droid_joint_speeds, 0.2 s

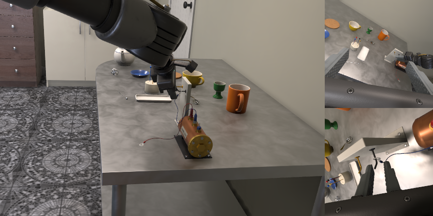R joints 66 3 -81 62 -42 -34 -20, 688 48 925, 53 30 -79, -42 -72 -56, 20. L joints -13 63 47 137 -65 -6 -65, 454 424 1209, 84 -37 -40, -26 -92 30, 110. Torso joints 838. Camera 72 -834 1298, 51 78 -37, 85 -52 8

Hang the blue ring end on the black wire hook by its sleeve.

[0.01, 0.05, 0.03, 0.13, -0.07, -0.06, 0.07, 0.82, 0.00, 0.00, 0.00, 0.00, 0.00, 0.00, 0.00, 0.00, 0.000]
